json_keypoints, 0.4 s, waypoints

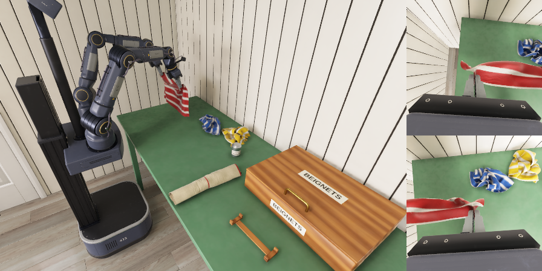R 596 -54 292, 34 0 -94, 1 -100 0, 3. L 593 248 292, 34 0 -94, 1 -100 0, 3. Base. Camera 19 -1288 794, 43 72 -55, 85 -52 -1
{"right": {"points": [555.6, -54.2, 405.3, 596.0, -42.4, 292.3, 596.2, -65.0, 292.3]}, "left": {"points": [552.3, 247.8, 405.0, 593.1, 236.9, 292.1, 592.8, 259.4, 292.1]}, "base": [0.0, 0.0, 0.000]}

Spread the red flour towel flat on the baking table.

{"right": {"points": [558.8, -57.2, 371.1, 596.2, -45.1, 257.1, 596.3, -68.3, 257.0]}, "left": {"points": [555.9, 250.7, 370.4, 593.5, 240.9, 256.4, 593.4, 260.9, 256.5]}, "base": [0.0, -0.1, 0.000]}
